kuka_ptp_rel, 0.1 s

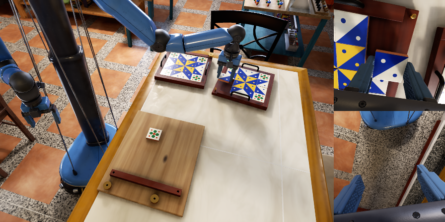R joints -32 -10 125 0 -115 32, 311 -68 1022, 0 0 -100, 0 100 0, 94. L joints 74 39 66 0 -105 69, 241 765 1073, 0 -1 -100, -60 -80 1, 51. Torso joints 845. Base. Camera 1036 302 1793, -65 14 -74, 21 98 1

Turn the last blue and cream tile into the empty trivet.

R: PTP_REL {A1 -0.06, A2 -0.02, A3 0.03, A4 -0.01, A5 0.00, A6 0.05}
L: PTP_REL {A1 0.07, A2 -0.03, A3 -0.05, A4 0.02, A5 0.08, A6 -0.07}
L: GRIP(45.2)
